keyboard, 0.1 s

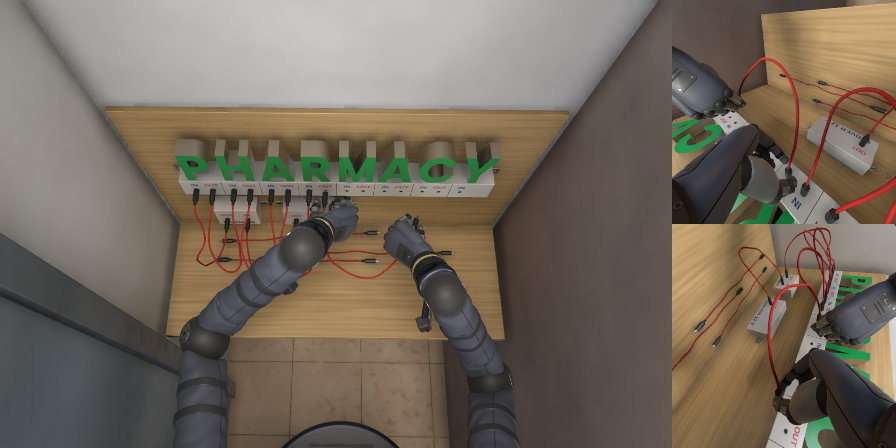R 158 1008 411, 36 57 74, -92 9 38, 1, tips 14 35 124, 17 58 126, 7 45 63, -10 43 56, -22 42 51. L -20 984 449, -26 51 82, -88 -47 1, 10, tips 15 -29 125, 15 -64 126, 6 -44 74, -10 -40 66, -22 -39 59. Base. Camera 1287, 0 92 39, 100 0 0

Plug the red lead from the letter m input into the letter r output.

R> x1 L> x1 thumb 0 -2 0 index 0 2 0
